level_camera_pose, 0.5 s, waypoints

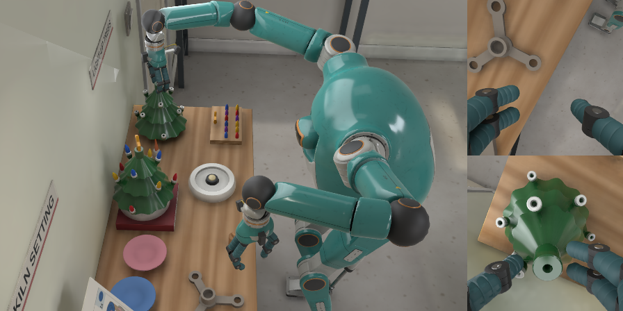R -209 1089 1437, 0 100 0, 49 0 -87, 40, tips 0 -29 145, 12 28 147, -12 28 147. L 86 1081 754, 0 100 0, 92 0 40, 48, tips 0 33 146, 12 -32 147, -12 -32 147. Base. Camera 1282, 3 70 71, 100 -4 0
R448772609500600500549500413040t500500500i500500500m500500500 L522770438500600500592500540048t500500500i500500500m500500500 B500500500

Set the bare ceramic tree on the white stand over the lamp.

R448772609500600500549500413025t500508500i500492500m500492500
